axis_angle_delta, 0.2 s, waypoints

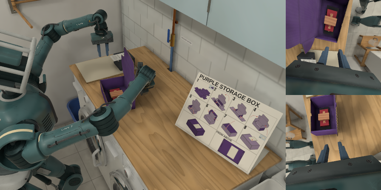R 553 56 187, -5 53 -84, 99 14 3, 30. L 447 357 262, -1 0 -100, -100 -2 1, 30. Base. Camera 273 -947 980, 23 76 -61, 96 -29 0

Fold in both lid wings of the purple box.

right position: 1.5 1.9 0.4; rotation: 0.37 0.25 -0.90 7.2
left position: 2.2 3.4 1.1; rotation: -1.00 -0.02 0.00 3.2
base: 0.0 0.0 0.0
